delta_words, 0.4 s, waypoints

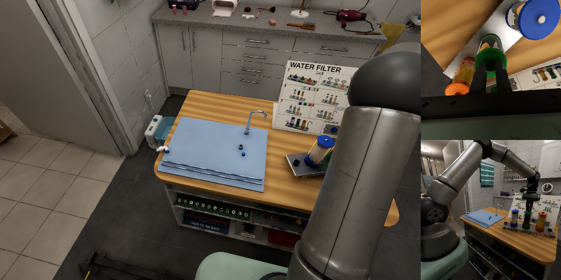R 497 531 472, 0 100 0, -84 0 54, 14. Base. Camera 712, 0 77 64, 100 0 0

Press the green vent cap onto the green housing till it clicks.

R up 1 open 15 B500500500
